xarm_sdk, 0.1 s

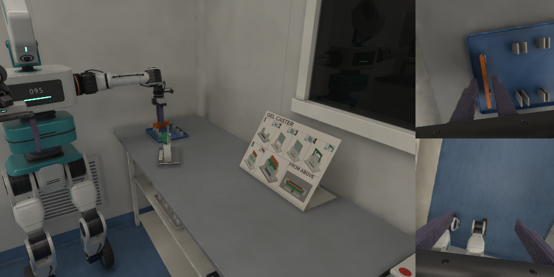R 417 -141 267, 0 0 -100, 0 -100 0, 128. L -94 697 54, 0 0 -100, 99 -15 0, 30. Base. Camera 1503 -195 685, -72 58 -38, 63 78 0
right.set_servo_cartesian([417.1, -140.8, 267.1, -180.0, 0.0, 0.0])
right.set_gripper_position(850)
left.set_servo_cartesian([-93.7, 697.5, 54.2, -179.9, 0.0, 81.1])
left.set_gripper_position(198)
base.move(0.0, 0.0, 0.0)

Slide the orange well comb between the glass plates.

left.set_servo_cartesian([-94.0, 697.7, 54.3, -179.9, 0.0, 81.2])
left.set_gripper_position(0)
